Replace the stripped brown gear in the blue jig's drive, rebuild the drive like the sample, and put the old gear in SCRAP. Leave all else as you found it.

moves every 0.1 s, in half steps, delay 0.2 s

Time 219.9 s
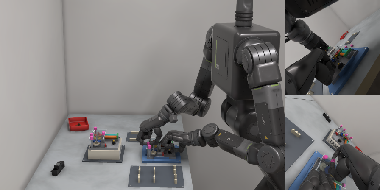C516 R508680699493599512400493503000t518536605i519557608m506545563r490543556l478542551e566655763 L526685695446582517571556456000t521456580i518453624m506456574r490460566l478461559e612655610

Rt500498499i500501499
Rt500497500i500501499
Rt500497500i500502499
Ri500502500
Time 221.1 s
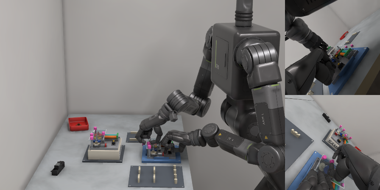C516 R508679699493599512400493503007t518531606i518563608m506543572r490540562l478540557e565655762 L526685695446582517571556456000t521456580i518453624m506456574r490460566l478461559e612655610

R505492503482500491500r500500503
R506498501486500493500i501495500
R504502500i500495500
Ri500495500
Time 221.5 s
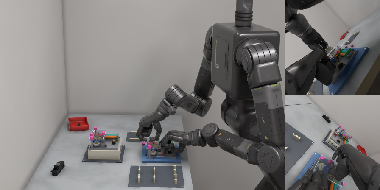C516 R509676699499600502400499503001t518535606i519559608m506543574r490540566l479539560e566655764 L526685695446582517571556456000t521456580i518453624m506456574r490460566l478461559e612655610

Rt500501500i501495500
Rt500502500i501495499
Rt500503500
Rt500504500
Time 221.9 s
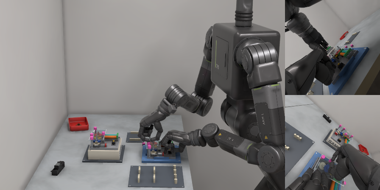C516 R510677699499600500400499503000t518537606i519554608m506543574r490540566l479539560e568655765 L526685695446582517571556456000t521456580i518453624m506456574r490460566l478461559e612655610

Rt500504500i500499500
Rt500505500
Rt500502498i500497498m500500499r500500499l500500499
R498502499t500502498m500500497r500500497l500500498
R498504499l500500497
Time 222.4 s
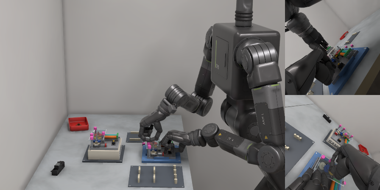C516 R510677699499600500400499503000t517541607i519552608m506543574r490540566l479539560e568655765 L526685695446582517571556456000t521456580i518453624m506456574r490460566l478461559e612655610

R498508499m500500497r500500497
R498508499m500500497r500501498l501501498
R500510500r500501498
R500514500m500501498l500501498
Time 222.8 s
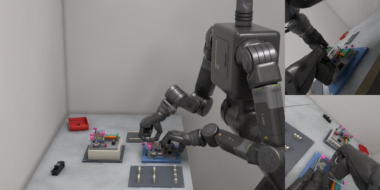C516 R510677699499600500400499503000t517540606i519551607m506543571r490540562l479539557e568655765 L526685695446582517571556456000t521456580i518453624m506456574r490460566l478461559e612655610

R500516500t501504498i501496499l500500499
R499518502m500500501
R499520502r500500501l500500501
R498500499501500498500
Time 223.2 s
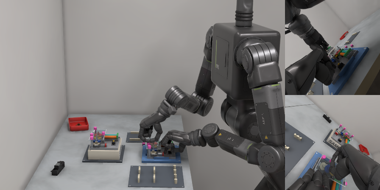C516 R509678699498600499400498503000t517540606i520551606m506544569r490541561l479540555e568655765 L526685695446582517571556456000t521456580i518453624m506456574r490460566l478461559e612655610

hold
hold
R500502500t501505498i500496498
Rt501506498
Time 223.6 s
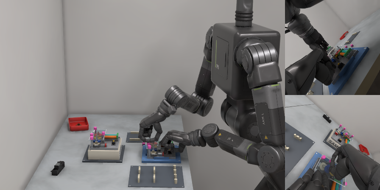C516 R509678698499600499400499504000t517540606i520550607m506544570r490541562l478540556e568655765 L526685695446582517571556457000t521456580i518453624m506456574r490460566l478461559e612655610

Rt501507497i501495497m500500499r500500499
R501502503501500498500l501500499
R501498503t501507496i501494496
R499496502m500500499
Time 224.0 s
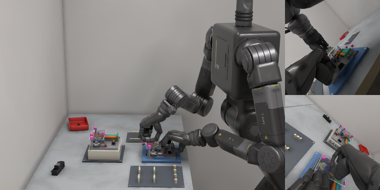C516 R509678698499600499400499503000t518540606i521550607m506544570r490541562l478540556e568655765 L526685695446582517571556457000t521456580i518453624m506456574r490460566l478461559e612655610

R496494498501500503500t501502498i499498498m500500501r500500501l500500501
R495494497501500507500t500495500i497506500m500500504r500499503l500499502
R493496496500500509500t500490502i497512501m500500505r500499505l500499504
R492500498500500509500t500490502i498512501m500500504r500499503
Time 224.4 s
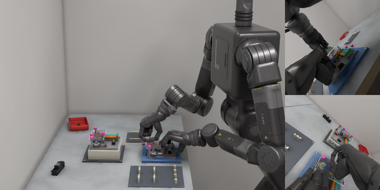C516 R510677699498600500400498503000t518540606i521550607m506543569r490541562l479540556e568655765 L526685695446582517571556456000t521456580i518453624m506456574r490460566l478461559e612655610

R492502498i498508501r500500502
R496502500t500498499
R498502499
R498504499
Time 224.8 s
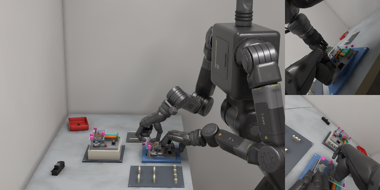C516 R508677698493600500400493503008t518530607i518563608m506543574r491540565l479539559e569655765 L526685695446582517571556456000t521456580i518453624m506456574r490460566l478461559e612655610

R498508499
R498512499
R498514499
R498512499
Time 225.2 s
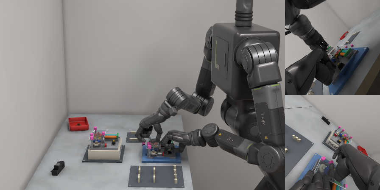C516 R508678698493600500400493503008t517531606i518563608m506543574r491540566l479539559e569655765 L526685695446582517571556456000t521456580i518453624m506456574r490460566l478461559e612655610

hold
hold
hold
Rt500505500i501495500
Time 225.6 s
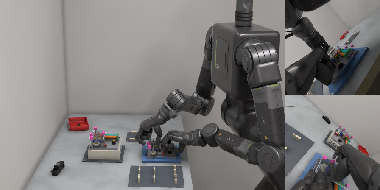C516 R508680698493600500400493503008t517531606i518563608m507543574r491540566l479539559e570655766 L526685695446582517571556456000t521456580i518453624m506456574r490460566l478461559e612655610

hold
Ri500495500
R497500501t500497500i500495500
Rt500500498i500497498
Rt501508496i502491495m500500497r499500498l500500498
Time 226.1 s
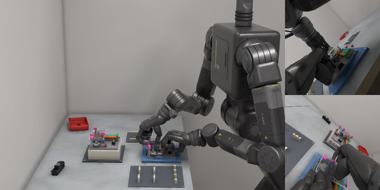C516 R508680698493600500400493503002t517534606i518559608m507543574r491540566l479539559e570655766 L526685695446582517571556456000t521456580i518453624m506456574r490460566l478461559e612655610

Rt502515492i503488491r500500497
R500500500t502515492i503487491m500500497l501500497
Rt502517492i503485491m500500497r500500497
Rt501512495i502488494m500500497r500500497l501501497
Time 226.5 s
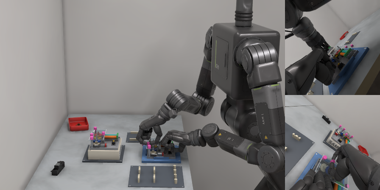C516 R508680698493600500400493503001t518534606i518557607m507543572r490540564l479539558e570655766 L526685695446582517571556456000t521456580i518453624m506456574r490460566l478461559e612655610

Rt500507497i501492496m500500497
Rm500500497r500500497l500500498
Rt501508496i502490495m500500497l500500498
Rt501510495i502489494m500500497r500501497l500500498
Rt501512494i502488493m500500497l500501498
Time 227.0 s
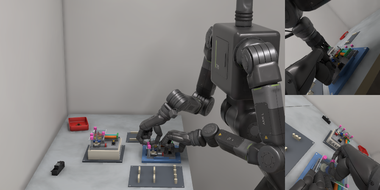C516 R508680698493600500400493503001t518535606i518558608m507544568r491540560l479540554e570655766 L526685695446582517571556457000t521456580i518453624m506456574r490460566l478461559e612655610

Rt501513492i503486491m500501498
Rt502515491i504485490m500501498r499501499l500501499
Rt502516491i504484490m500501499l500501499 L498502499
Rt501511494i503488493m500501499r499501499 L498510499
Rt501509495i502490494r500501499l500501499 L501520498
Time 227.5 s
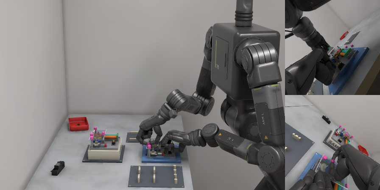C516 R508680698493600500400493503001t518535606i518558608m507544563r490541557l479541552e570655766 L526685695446582517571556456000t521456580i518453624m506456574r490460566l478461559e612655610

R498498499t500511494i501488493 L500522500
R498496499r500501499 L498520499
Rt502512494i501487492 L498520499
Rt503513492i503486490
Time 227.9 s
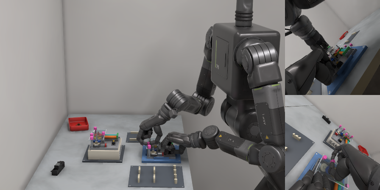C516 R508680698493600500400493503001t517535606i520557608m507545563r490542556l478542551e570655766 L526687695445582518570556457000t521456580i517451625m506456574r490460566l478461559e613655610

Rt503515491i503484489 Li500502499
hold
Rt502515492
Rt501507496i502492495 Li500501500
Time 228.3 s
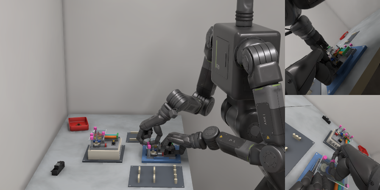C516 R508680698493600500400493503001t517535606i518558609m507545563r490543556l478542551e570655766 L526687695445581518570557457000t521456580i517451625m506456574r490460566l478461559e614655610

R497500501t499500500i500499500 L498516499
R497502501t500499500i500501500 L498512499
Rt500498500i500502500 L496504498i500503499
R497498501t500498500i500503500 L496496498
R497490501t500496501i499504500 L496488498
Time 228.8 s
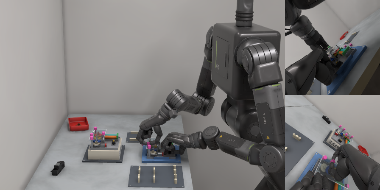C516 R508680698493600500400493503003t517534606i518558609m507545563r490543556l478542551e570655766 L527687695445582518570557457000t521456580i517450625m506456574r490460566l478461559e614655610

R498482499t500495502 L498486499i500503499
R501476498t500497500
R504470514500498500500t500500499i500502499m500499505r500500503l500498504 Li500499500
R507462538500496500500i500501499m500498507r500499503l500499503
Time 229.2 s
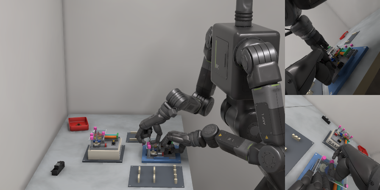C516 R508679699493600500400493503009t517530607i518562609m507545563r490543556l478542551e569655766 L526685695446582517571556457000t521456580i517453624m506456574r490460566l478461559e613655610

R515470567500492500500m500499508r500498507l501498506e510474575
R522486591500490500500m500500506r500499503l500500503e526458609
R525510603502488501500m500500505l500500503e543440629 Li500498501
R525530599500488500500r500500502l500500502e551426626
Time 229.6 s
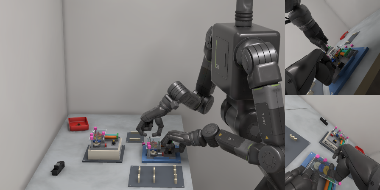C516 R510672705493600499400493501009t517530606i518564608m507544569r490541559l478541554e570653772 L526685694446582517571556457000t521456580i518455624m506456574r490460566l478461559e613655610

R520552585500488500500
R516568565501488498500
R510570541501488498500r500500502l501500501
R503556520500492500500r500500502
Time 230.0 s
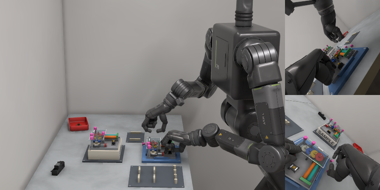C516 R515677724493600499401493492009t517530606i518564608m507543574r490541563l478540558e579640797 L526685695446582517571556456000t521456580i518453624m506456574r490460566l478461559e613655610

R502534505500494500500r500500502
R500514500l500499501
Rr500499501
hold
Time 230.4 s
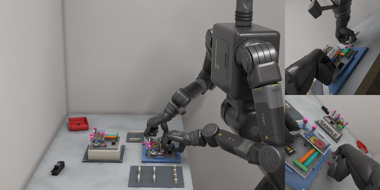C516 R517689730493600499401493486009t517530606i518564608m507543574r490541565l479540559e583634803 L526685695446582517571556456000t521456580i518453624m506456574r490460566l478461559e613655610

R499500497
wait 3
R497498496 L497498496
hold
hold
R499500497 L499500497
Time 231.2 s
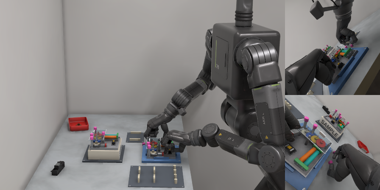C516 R517689730493600499401493486009t517530606i518564608m507543574r490540566l478539560e583634803 L526685695446582517571556456000t521456580i518453624m506456574r490460566l478461559e613655610

hold
R499502497
R498510499
R500518500
R500518500
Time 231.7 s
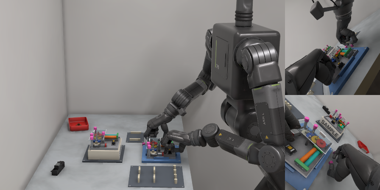C516 R517690730493600499401493486009t517530606i518564608m507543574r490540566l478539560e583634802 L526685694446582517571556456000t521456580i518453624m506456574r490460566l478461559e613655609

R498512499t500503500i500497500
R496506498t500505500i501495500
R498504499i501495500
Ri501495500
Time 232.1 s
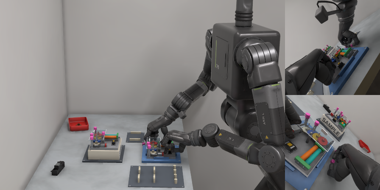C516 R517693730493600499401493486007t517531606i518563608m507543574r490540566l478539560e584635802 L526685694446582517571556456000t521456580i518453624m506456574r490460566l478461559e613655609

Ri500495500
Rt500500499i500497498
R498498499t501505496i501493495m500500497r500500498l501500498
R498494499t502511493i503489492r500500497
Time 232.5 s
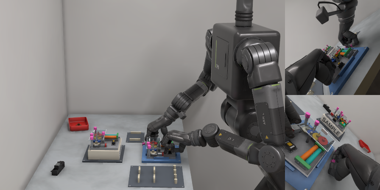C516 R517693730493600499401493486002t517534606i518558609m507543574r490540566l478539560e584635802 L526685694446582517571556456000t521456580i518453624m506456574r490460566l478461559e613655609

R499486497m500500497l501500497
R499474497t501513494i502487493m500500497r500500497
R499468497m500500497r500500497l501500497
R496476498m500500497r500500497
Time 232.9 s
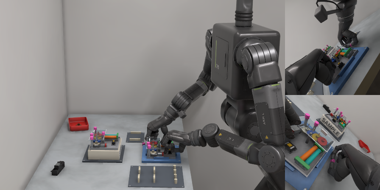C516 R517692730494600499401493486001t519535605i523557607m507544571r490540563l479539557e584635802 L526685694446582517571556456000t521456580i518453624m506456574r490460566l478461559e613655609

Rm500500497r500500497l500500498
Rm500500497r500501497l500500498
hold
Rm500500497r500501498l500501498
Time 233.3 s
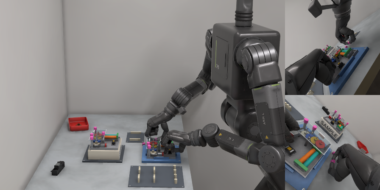C516 R517688730493600499401493486001t518535606i518557608m507544567r490540560l479539554e583634803 L526685694446582517571556456000t521456580i518453624m506456574r490460566l478461559e613655609

R497486496
R496466491e487496502
R484446474m500501499r499501499l500501499e473512488
R473436449e456538459
R467450435500500500500e453552439
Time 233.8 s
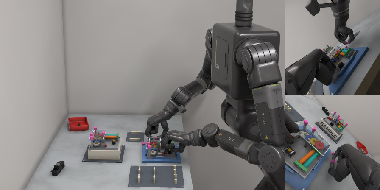C516 R516685730493600499401493486001t518535606i518557608m507544564r491541557l479540552e582634803 L526685694446582517571556456000t521456580i518453624m506456574r490460566l478461559e613655609

R471478439r500502499l500501499e462546439
R479504462
R491512484
R497508496
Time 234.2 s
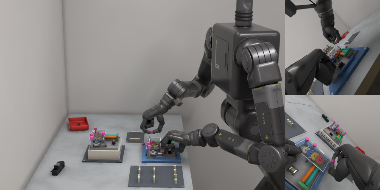C516 R511676719493600499401493486001t518535606i518557608m507545563r490542556l478541551e574642793 L526685694446582517571556456000t521456580i518453624m506456574r490460566l478461559e613655609

hold
hold
hold
hold
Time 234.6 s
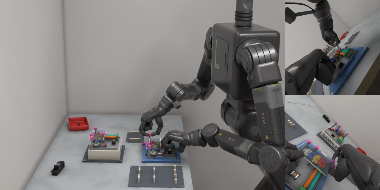C516 R510678717493600499401493486001t518535606i518557608m507545563r490543556l478542551e573643791 L526685694446582517571556456000t521456580i518453624m506456574r490460566l478461559e613655609

hold
hold
R497498501
hold
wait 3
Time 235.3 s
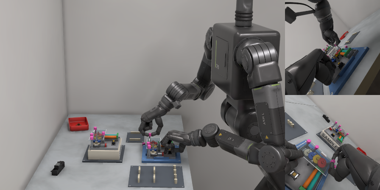C516 R510678718493600499401493486001t518535606i519557608m507545563r490543556l478542551e573643791 L526685694446582517571556456000t521456580i518453624m506456574r490460566l478461559e613655609

R498502499
R498504499
R498506499
R498506499
R498508499
R498510499
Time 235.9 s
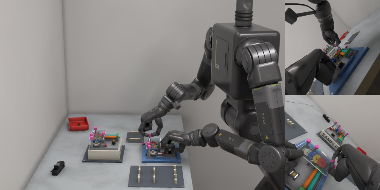C516 R510679718493600499401493486001t518535606i519557608m507545563r490543556l478542551e574643791 L526685694446582517571556456000t521456580i518453624m506456574r490460566l478461559e613655609

R498510499
R498510499
R498512499
R500514500
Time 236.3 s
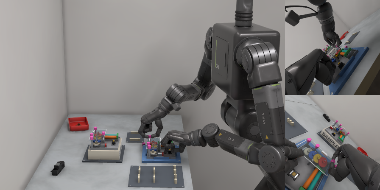C516 R510680718493600499401493486001t518535606i519557608m507545563r490543556l478542551e574643791 L526685694446582517571556456000t521456580i518453624m506456574r490460566l478461559e613655609

R500514500
hold
R498500499500500500500
hold
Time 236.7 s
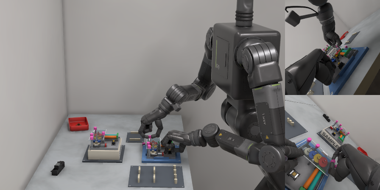C516 R510681718492600498401492486001t518535605i519558608m507545563r490543556l478542551e574643792 L526685694446582517571556456000t521456580i518453624m506456574r490460566l478461559e613655609

hold
hold
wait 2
R498500499501500498500 L498510499
L497520501
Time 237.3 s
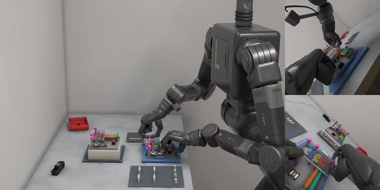C516 R510680718492600498401492486001t517535606i519557608m507545563r490543556l478542551e575643792 L526685694446582517571556456000t521456580i518453624m506456574r490460566l478461559e613655609

R498498499 L497522501
R498494499 L500520500
Li499499500
L498520499
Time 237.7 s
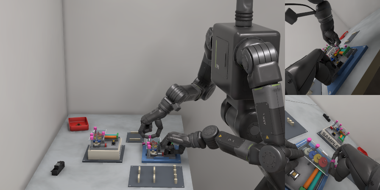C516 R510680718493600499401493486001t517535606i519557608m507545563r490543556l478542551e574643791 L526687695445582518570556457000t521456580i518453624m506456574r490460566l478461559e614655610

R498496499 Li500501500
Li500499500
Li500499500
Rt501507497i501493496 Li500501500
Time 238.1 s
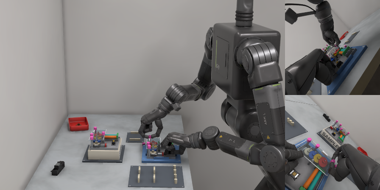C516 R510680718493600499401493486001t517535606i518557608m507545563r490543556l478542551e574643791 L526687695445581518570557457000t521456580i517452625m506456574r490460566l478461559e614655611

R498500499t500499500i500499500 L496518498
Ri500501500 L496512498
R498502499t500498500i500502500 L496506500i500502499
R498498499t500498500i500502499 L496496500i500503499
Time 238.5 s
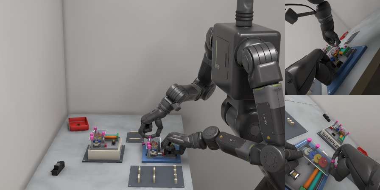C516 R510680718493600499401493486001t517535606i518558609m507545563r490543556l478542551e574643791 L526687694445581518570557457000t521456580i517450625m506456574r490460566l478461559e614655611

R498492499t500496501i500503500 L498490499i500503499
R498484499t500495500i500504500 L498486499i500501500
R500478500t500498500i499504500m500499505r500499502l500499501 Li500501500
R497480505502496501500m500499506r500498506l501498505
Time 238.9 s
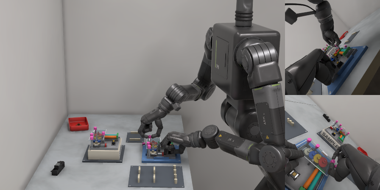C516 R510680718493600498401493486006t517532607i518560608m507545563r490543556l478542551e574643791 L526686695446582517571556457000t521456580i517452624m506456574r490460566l478461559e614655610

R491488513502490501500m500500506r500499504l500498504 Li500499500
R482500525500480500500t500501500m499500506r500497504l501499506 Li500499500
R478514533500472500500m499500505r500498504
R478528538500468500500l501500504 Li500501500
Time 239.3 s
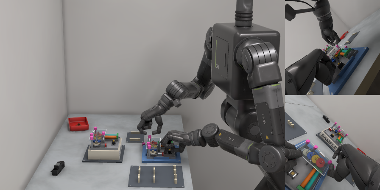C516 R509676719493600499402492483009t517530607i517564608m507544569r490541560l478540554e573642793 L526685695446582517571556456000t521456580i517453624m506456574r490460566l478461559e613655610

R478538538500466500500m500500502l500500502 Li500502500
R481542531499466497500i500499499r500500502 Li500501500
R485540519500466500500r500501501 Li500499500
R490532511500470500500r500501501
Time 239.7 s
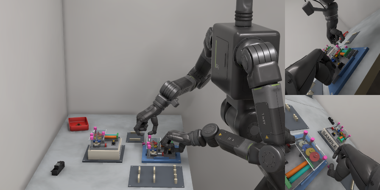C516 R505681726493600498407493463009t517530606i517565608m506543573r490539564l479539559e571631804 L526685695446582517571556456000t521456580i517453624m506456574r490460566l478461559e613655610

R495524504500474500500r500501501
R497514501500482500500 Li500498501
R498506499 Li500498501
hold
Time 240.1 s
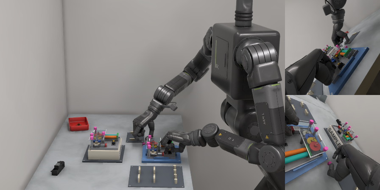C516 R503688729494600496417493444008t517530607i518564608m506543574r490540566l478539559e568624809 L526685695446582517571556456000t521456580i518454624m506456574r490460566l478461559e613655610

hold
R498510499
R500520500
R500520500
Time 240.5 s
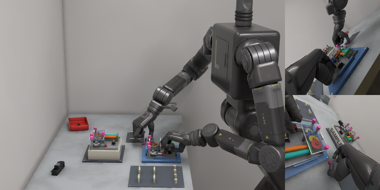C516 R503689729494600496419493441008t517530607i518564608m506543574r490540566l478539559e567623809 L526685695446582517571556456000t521456580i518452625m506456574r490460566l478461559e613655610

R499514497t500502500i500497500
Rt500505500i500495500
R499504497i501495500
Ri501495500
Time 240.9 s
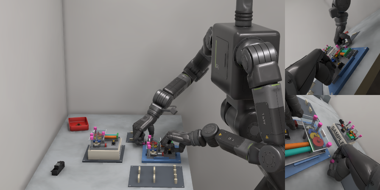C516 R503693729494600496419493441007t517531607i518563608m506543574r490540566l478539559e568625808 L526685695446582517571556456000t521456580i518452625m506456574r490460566l478461559e613655610

Ri500497500
Rt501501498i501496498r500500499
Rt501507495i501492495m500500497r500500497l501500498
R498494499t502511492i503488492
